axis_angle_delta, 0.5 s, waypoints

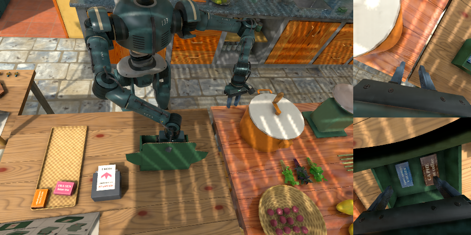R 547 -46 119, 7 -2 -100, -33 -95 0, 106. L 458 342 210, 25 0 -97, 0 -100 0, 36. Base. Camera 934 -288 1023, -49 31 -81, 38 92 12

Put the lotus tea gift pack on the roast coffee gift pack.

right position: -5.9 -17.4 2.6; rotation: -0.24 -0.68 -0.69 3.6
left position: 0.0 0.0 0.0
base: 0.0 0.0 0.0
